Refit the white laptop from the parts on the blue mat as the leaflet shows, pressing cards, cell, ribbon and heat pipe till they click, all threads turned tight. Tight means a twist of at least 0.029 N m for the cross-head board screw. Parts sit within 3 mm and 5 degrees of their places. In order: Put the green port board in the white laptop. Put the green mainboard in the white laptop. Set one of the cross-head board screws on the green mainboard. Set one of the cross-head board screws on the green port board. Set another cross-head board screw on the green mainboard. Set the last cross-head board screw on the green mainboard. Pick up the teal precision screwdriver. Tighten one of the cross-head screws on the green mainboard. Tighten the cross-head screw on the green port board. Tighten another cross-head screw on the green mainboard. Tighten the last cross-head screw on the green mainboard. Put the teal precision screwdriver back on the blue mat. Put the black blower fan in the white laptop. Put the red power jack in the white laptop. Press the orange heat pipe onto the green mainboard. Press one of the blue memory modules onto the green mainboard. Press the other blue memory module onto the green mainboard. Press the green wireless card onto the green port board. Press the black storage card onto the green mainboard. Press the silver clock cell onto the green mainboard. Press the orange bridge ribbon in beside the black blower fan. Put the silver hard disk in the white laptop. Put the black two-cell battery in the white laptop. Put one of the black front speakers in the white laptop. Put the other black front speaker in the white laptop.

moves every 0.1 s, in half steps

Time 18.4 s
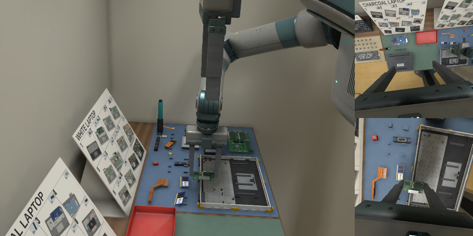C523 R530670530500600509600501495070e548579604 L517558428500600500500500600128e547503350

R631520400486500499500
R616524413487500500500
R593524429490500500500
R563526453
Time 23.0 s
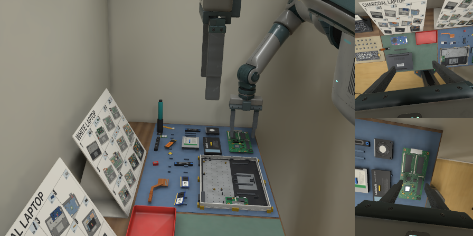C523 R573674618500600500600500494077e625543644 L518558429500600500500500600128e547503350

R506510515
hold
hold
hold
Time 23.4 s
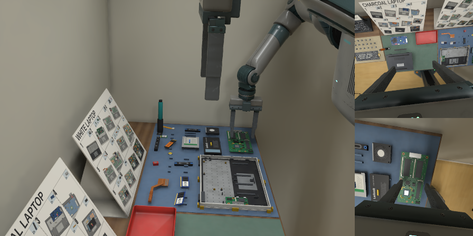C523 R574676622500600500600500494077e624543644 L517558429500600500500500600128e547503350

R503508500
R502516501
R502522501
R502522501
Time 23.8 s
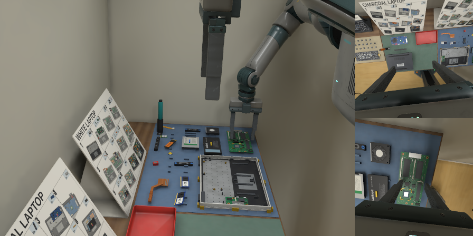C523 R574678622500600500600500494077e623544644 L517558429500600500500500600128e547503350

R502518501500498500500
R503514500
hold
R501502498500500500500
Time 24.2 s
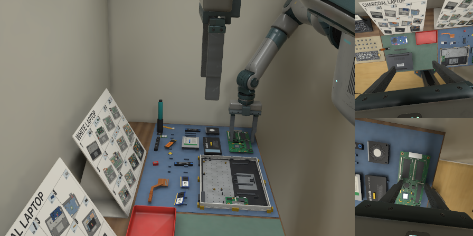C523 R574681623500600500600500495077e621545644 L517558429500600500500500600128e547503350

R501500498
R501498498500500500489
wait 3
R501498498500500500494
hold
hold
